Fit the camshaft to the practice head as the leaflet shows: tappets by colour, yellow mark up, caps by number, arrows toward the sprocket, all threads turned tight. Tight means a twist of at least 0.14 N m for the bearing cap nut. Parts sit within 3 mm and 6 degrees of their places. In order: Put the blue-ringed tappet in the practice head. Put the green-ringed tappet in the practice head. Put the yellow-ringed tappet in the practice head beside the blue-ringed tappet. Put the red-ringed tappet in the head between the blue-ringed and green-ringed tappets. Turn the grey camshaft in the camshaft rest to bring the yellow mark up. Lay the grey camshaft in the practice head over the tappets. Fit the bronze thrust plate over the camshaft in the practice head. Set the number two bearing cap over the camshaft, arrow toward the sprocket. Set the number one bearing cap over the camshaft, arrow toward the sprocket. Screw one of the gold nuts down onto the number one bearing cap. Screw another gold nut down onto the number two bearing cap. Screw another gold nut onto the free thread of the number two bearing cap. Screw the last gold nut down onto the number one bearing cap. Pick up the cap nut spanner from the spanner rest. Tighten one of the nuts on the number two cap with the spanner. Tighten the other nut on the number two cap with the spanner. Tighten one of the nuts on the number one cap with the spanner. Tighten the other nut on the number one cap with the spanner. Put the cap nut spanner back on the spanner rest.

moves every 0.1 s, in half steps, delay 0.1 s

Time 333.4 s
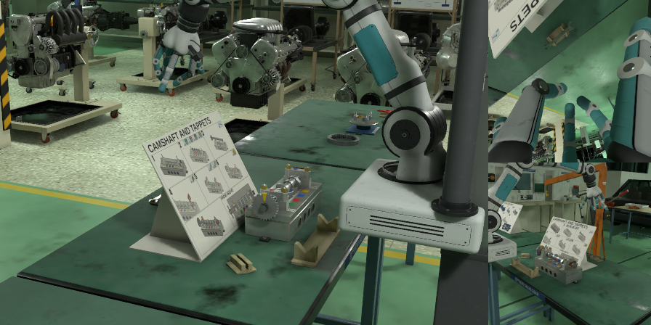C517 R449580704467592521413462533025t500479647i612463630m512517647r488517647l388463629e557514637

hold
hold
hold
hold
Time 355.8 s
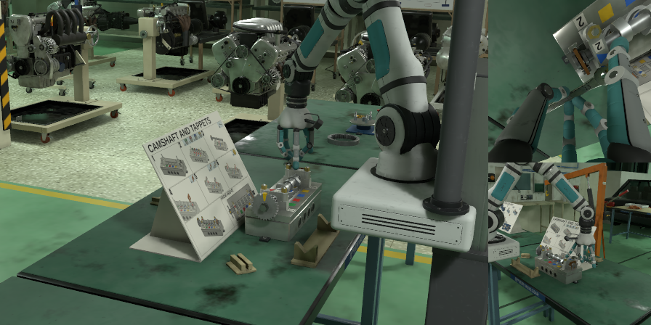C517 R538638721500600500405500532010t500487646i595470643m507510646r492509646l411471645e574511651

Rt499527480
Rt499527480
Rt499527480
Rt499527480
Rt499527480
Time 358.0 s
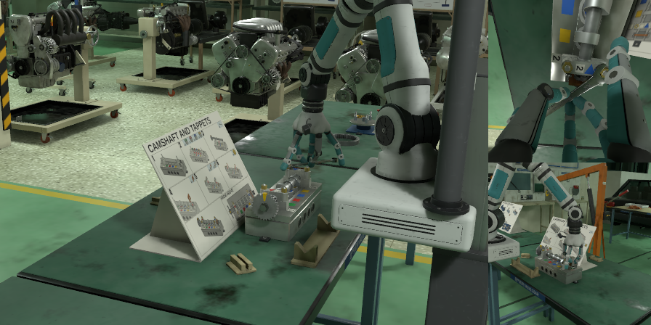C517 R549639710500600501465499594010t500488646i595470643m508511646r493511646l411471645e580506642

R507500470498536499500t498526481r505477486
R505500476498524499500t498526480
R501498485t498526481
Rt498526481
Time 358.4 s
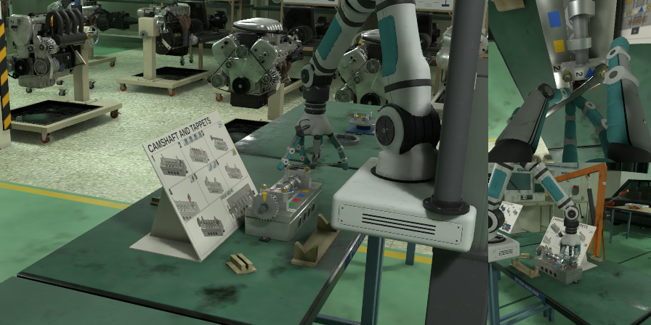C517 R550639706500600501489499599010t500489645i595470643m508512646r494512647l411471645e581505639

Rt498525481
Rt498524482r504475485
R500500496498492499500t499525481m498480489
R500500500498484499500t499525481
R506500502t499524483
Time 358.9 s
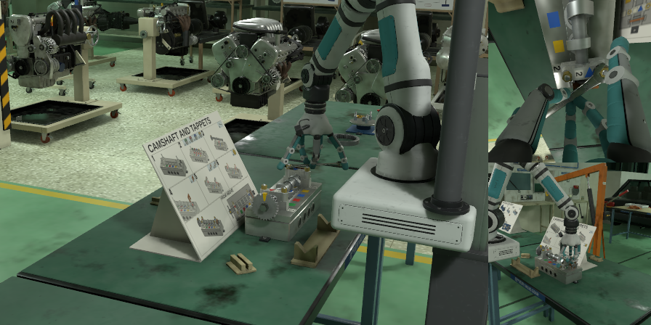C517 R550639707500600501487499599010t500489645i595470643m508512647r493512647l411471645e581505639

R512498502499496502500t499524483
R519498505t499524483
R525498507t499524482
R525498507t499525482m495481489r501477487
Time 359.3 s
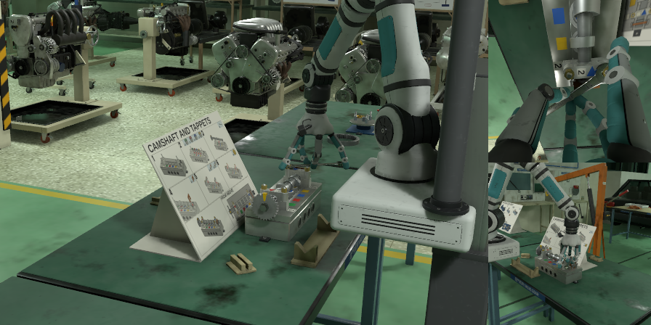C517 R551639707499600500482500598010t500488646i595470643m510511647r495511645l411471645e582506640

R522494504
R516476502501498498500m491482488r499478488
R507452498503494499500
R484434486509480503500
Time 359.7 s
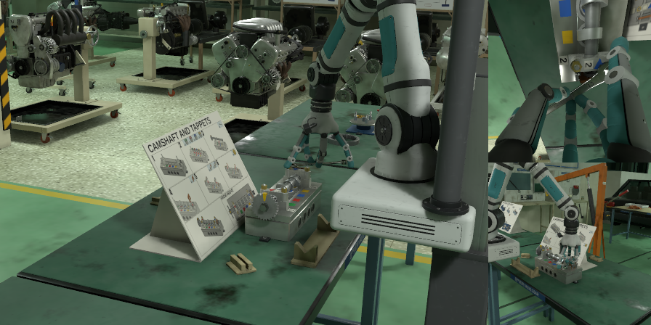C517 R555637709500600500482500598010t500487646i595470643m511510647r495510645l411471645e583505639

R462432469516462508500
R445446454524442509500
R433464445531430509500
R425478442528424506500m491482488r500478488
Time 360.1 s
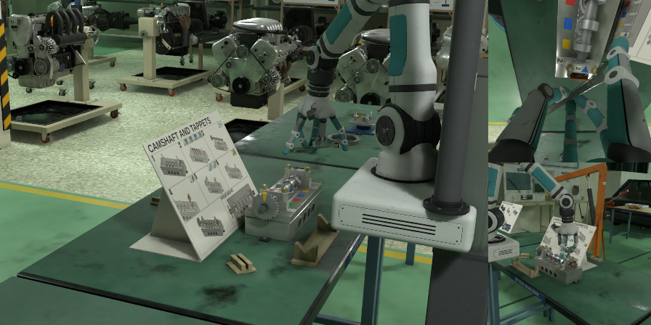C517 R548624703494599511457487589010t500487646i595470643m511510647r495510645l411471645e589501623

R422484441522420499500
R419492442512418492500
R419500442504420484500
R420506447495420479500
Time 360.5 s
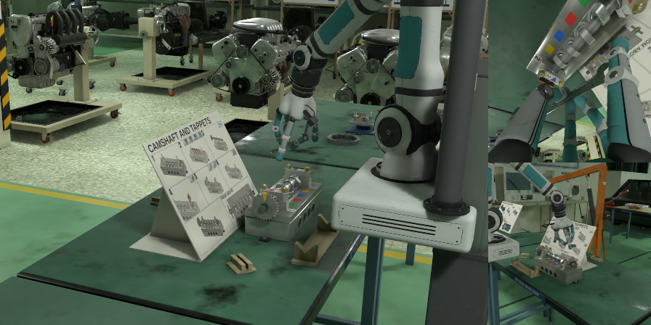C517 R531620691484597521416476548010t500487646i595470643m510510646r495510645l411471645e593501614

R421512449488422474500
R429528455482430474500
R442544461480442478500
R464552476486464486500
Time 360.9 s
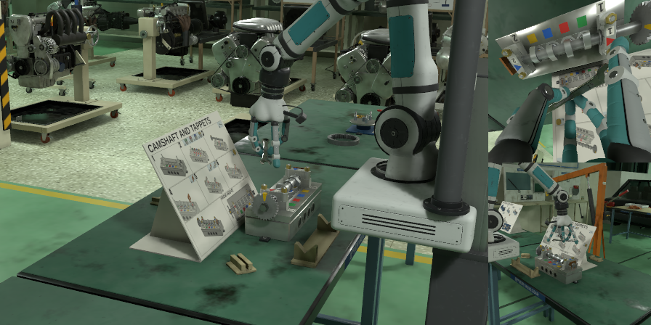C517 R515624679494600507400494495010t500487646i595470643m510510646r494510645l411471645e583502623

R486548491493486495500m491482488r500478488
R499528497
R504508500
R502498501500500500500
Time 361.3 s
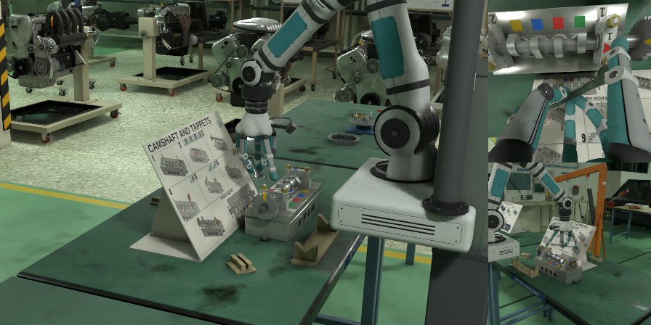C517 R510633676500600500402500479010t500487646i595470643m509511646r494510645l411471645e572505629

hold
hold
hold
hold
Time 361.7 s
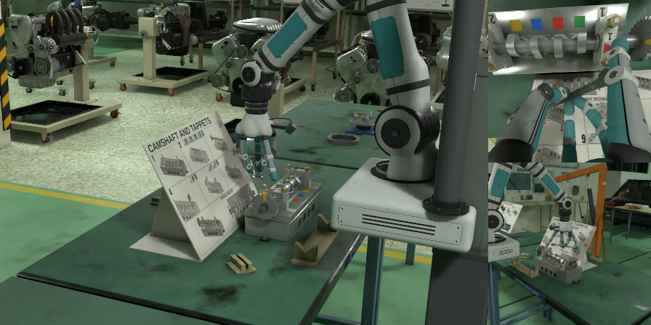C517 R509633676500600500402500479010t500487646i595470643m508511646r493509646l411471645e572505629

R504498501
hold
Rt501526481m493480487r502480488
hold
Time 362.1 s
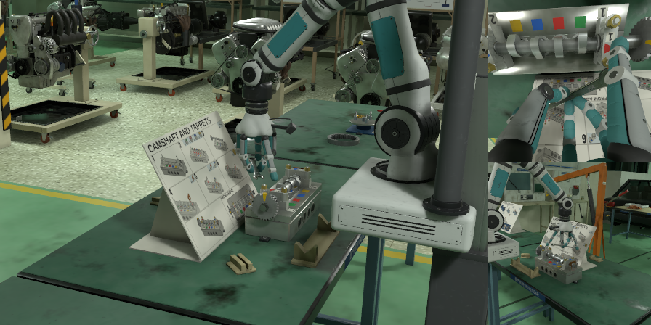C517 R510633676500600500402500479010t500487646i595470643m508511646r493509646l411471645e572505630

hold
R502510505500492500500
R502520511500486500500
R503520510500490500500
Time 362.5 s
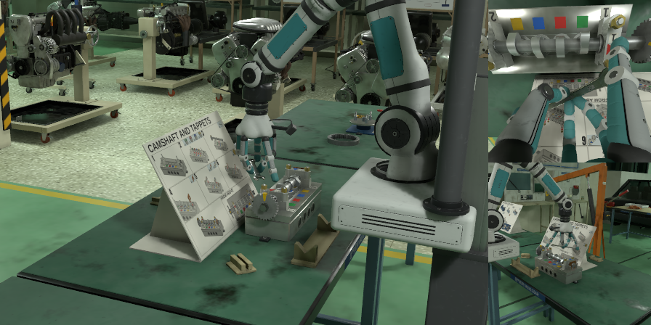C517 R510635676500600500403500475010t500487646i595470643m508511646r492509646l411471645e572505630

R506514502
R506510496
R507504494
R507500494499506502500
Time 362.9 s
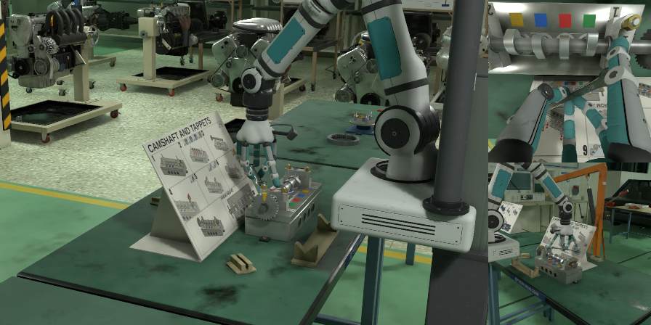C517 R510638677500600500404500473010t500487646i595470643m508511646r492509646l411471645e570506632

R507498494499508502500
R502498494500496500500
R498498495500484500500
R501498496500494500500m493479487r502480489
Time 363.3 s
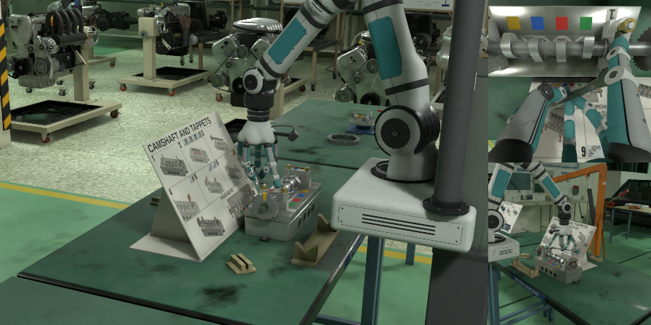C517 R511638676500600500404500472010t500487646i595470643m508511646r492509646l411471645e570506631

R506498496500510500500
R506500496
R506502496500498500500
R503502497
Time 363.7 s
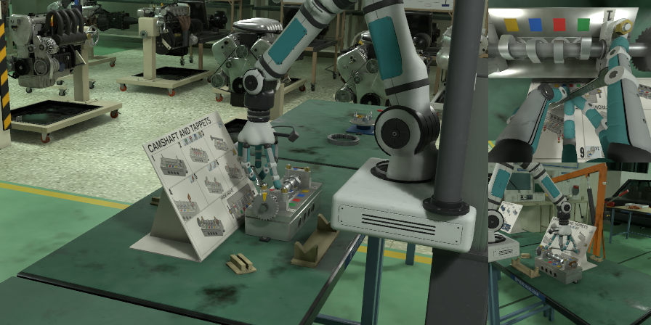C517 R511639675500600500403500474010t500487646i595470643m508511646r492509646l411471645e570505631

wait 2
Rm494479487r503481489
hold
R504498495
R508498490500502500500
